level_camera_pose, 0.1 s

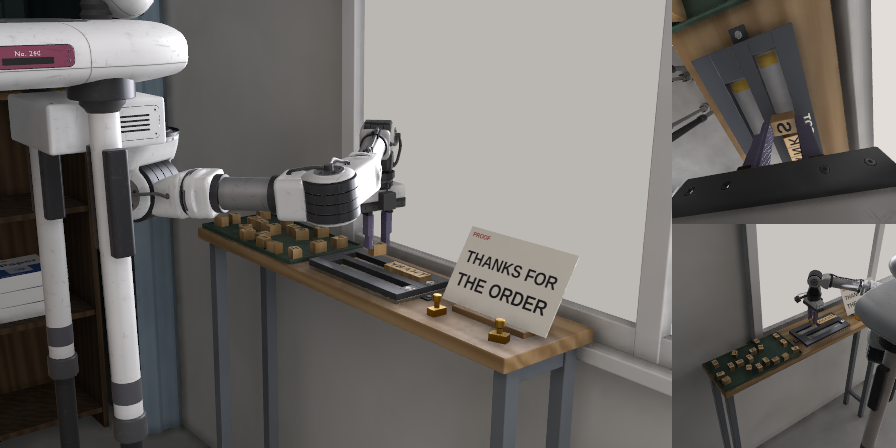R 87 495 1762, 0 100 1, 85 -1 53, 31. Base. Camera 564, 0 25 97, 100 0 0
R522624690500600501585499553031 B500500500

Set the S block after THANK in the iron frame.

R525625687500600500580500560021
